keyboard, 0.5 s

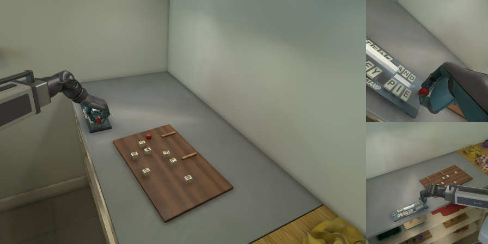R -325 604 923, 0 100 0, 89 0 46, 14, tips 15 32 122, 23 61 122, 6 61 122, -8 28 65, -17 31 57. Base. Camera 654, 3 54 84, 100 -6 0

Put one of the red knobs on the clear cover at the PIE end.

> z12 thumb 0 -15 3 index 1 12 1 middle 0 11 1 ring 0 0 3
